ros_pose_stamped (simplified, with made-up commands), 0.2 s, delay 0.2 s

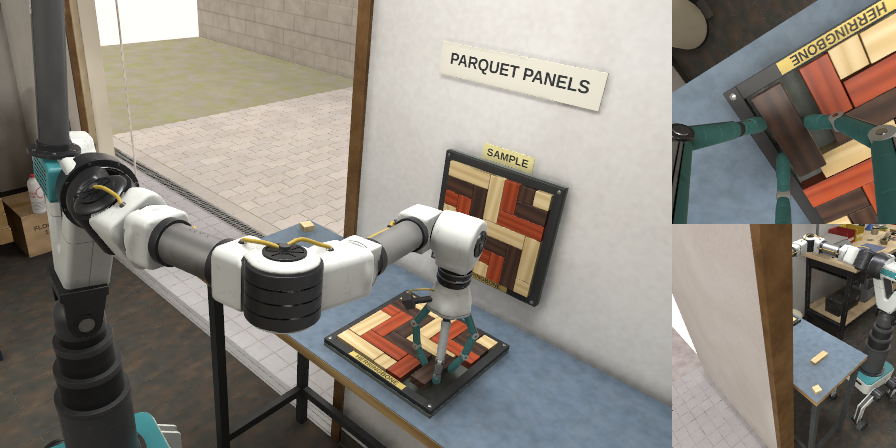R 527 -549 50, 0 1 -100, 77 64 1, 42, tips 0 -27 199, 26 15 200, -23 12 199. Base. Camera -162 -1114 797, 53 71 -46, 81 -58 5
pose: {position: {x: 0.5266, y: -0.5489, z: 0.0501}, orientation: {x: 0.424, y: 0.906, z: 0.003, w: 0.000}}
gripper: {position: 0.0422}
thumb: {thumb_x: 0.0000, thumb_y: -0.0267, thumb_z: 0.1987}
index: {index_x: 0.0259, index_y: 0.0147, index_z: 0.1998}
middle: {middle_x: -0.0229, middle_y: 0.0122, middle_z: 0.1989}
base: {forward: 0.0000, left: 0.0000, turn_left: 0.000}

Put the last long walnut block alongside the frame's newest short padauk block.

pose: {position: {x: 0.5264, y: -0.5476, z: 0.0466}, orientation: {x: 0.428, y: 0.904, z: -0.002, w: 0.001}}
gripper: {position: 0.0273}
thumb: {thumb_x: 0.0000, thumb_y: -0.0252, thumb_z: 0.1989}
index: {index_x: 0.0181, index_y: 0.0103, index_z: 0.1980}
middle: {middle_x: -0.0180, middle_y: 0.0121, middle_z: 0.1979}
base: {forward: 0.0000, left: -0.0001, turn_left: 0.000}
